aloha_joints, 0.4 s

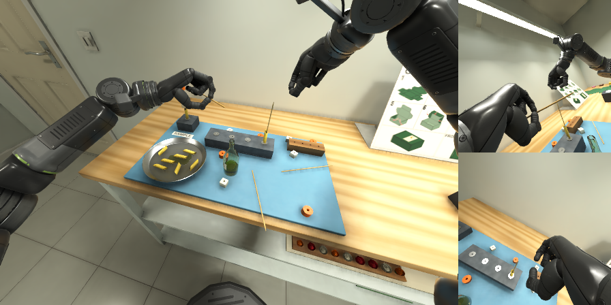R joints 116 51 -68 102 77 -98 73, 535 -232 240, 8 25 -97, 94 -35 -1, 6, tips 18 32 107, 18 62 108, 6 44 74, -10 40 66, -21 39 60. L joints 87 34 -62 86 140 -35 -39, 563 -28 219, -2 -84 -55, -36 52 -78, 0, tips 17 -39 106, 19 -52 108, 7 -45 64, -10 -41 58, -22 -41 52. Torso joints 182. Base. Head -8 35. Camera 163 -13 407, 71 -11 -70, -14 -99 2
[1.514, 0.588, -1.076, 1.504, 2.450, -0.616, -0.679, 0.00, 0.017, -0.039, 0.106, 0.019, -0.052, 0.108, 0.007, -0.045, 0.064, -0.010, -0.041, 0.058, -0.022, -0.041, 0.052, 2.027, 0.889, -1.186, 1.786, 1.337, -1.704, 1.280, 0.06, 0.018, 0.032, 0.107, 0.018, 0.062, 0.108, 0.006, 0.044, 0.074, -0.010, 0.040, 0.066, -0.021, 0.039, 0.060, 0.182, 0.000, 0.000, 0.000, -0.138, 0.611]

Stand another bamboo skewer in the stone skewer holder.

[1.346, 0.576, -0.959, 1.610, 2.387, -0.355, -0.522, 0.00, 0.018, -0.041, 0.105, 0.019, -0.049, 0.106, 0.007, -0.045, 0.064, -0.011, -0.042, 0.057, -0.021, -0.041, 0.052, 2.024, 0.890, -1.187, 1.787, 1.336, -1.702, 1.281, 0.06, 0.018, 0.032, 0.107, 0.018, 0.062, 0.108, 0.006, 0.044, 0.074, -0.010, 0.040, 0.066, -0.021, 0.039, 0.060, 0.183, 0.000, 0.000, 0.000, -0.138, 0.611]
